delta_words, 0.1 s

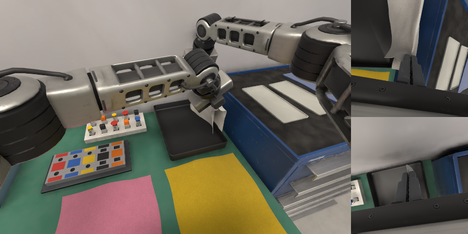R 75 291 608, -11 92 39, 96 0 29, 2. L 127 294 415, 38 77 51, 79 -56 24, 2. Base. Head -20 40. Camera 465, 0 64 77, 100 0 0

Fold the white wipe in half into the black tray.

R left 1 down 8 away 2 tipaway 0 open 2 L down 9 away 1 tipaway 0 open 1 B500500500
